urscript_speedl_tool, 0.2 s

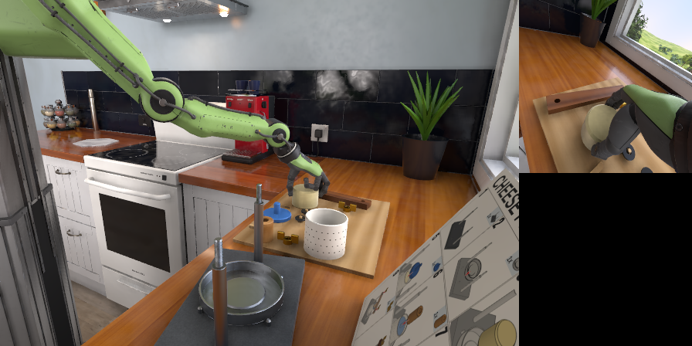R 138 320 864, -2 98 20, 100 0 10, 72, tips 15 6 124, 24 93 126, 6 93 125, -10 40 63. Base. Camera 373, 0 29 96, 100 -1 0

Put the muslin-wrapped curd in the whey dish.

speedl(in_tool([0.013, -0.001, -0.085, 0.00, -0.02, 0.06]), a=5)
rq_move(103)
set_thumb([0.000, 0.000, 0.000])
set_index([0.000, -0.006, -0.001])
set_middle([0.000, 0.000, 0.000])
set_ring([0.000, 0.000, -0.012])
set_base([0.000, 0.000, 0.00])
